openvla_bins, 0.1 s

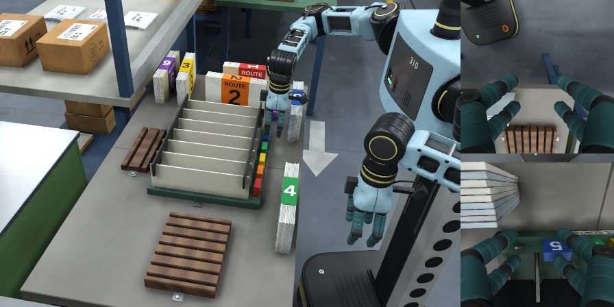R 137 -82 1332, -5 79 61, -17 59 -79, 43, tips 19 -29 131, 19 29 131, -19 28 129, -19 -29 131. L 256 147 836, -3 78 62, -17 61 -77, 43, tips 19 30 131, 19 -30 131, -19 -29 131, -19 30 132. Base. Camera 811, 2 -78 -62

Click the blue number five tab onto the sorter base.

128 121 123 128 128 127 97 128 128 128 128 128 128 128 128 128 128 128 128 128 128 128 128 128 128 99 128 128 128 128 128 128 128 128 128 128 128 128 128 128 128
